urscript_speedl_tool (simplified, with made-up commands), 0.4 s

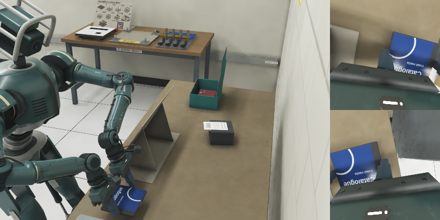R -163 897 948, 39 91 -15, -30 -2 -95, 0. L -115 897 1100, 41 91 -11, -28 1 -96, 0. Base. Camera 1757, 1 46 89, 100 -1 0

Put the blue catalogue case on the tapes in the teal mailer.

right: speedl(in_tool([0.031, -0.026, -0.198, 0.01, 0.00, 0.01]), a=5)
right: rq_move(255)
left: speedl(in_tool([0.032, -0.028, -0.196, 0.00, 0.00, 0.00]), a=5)
left: rq_move(255)
set_base([0.000, 0.000, 0.000])
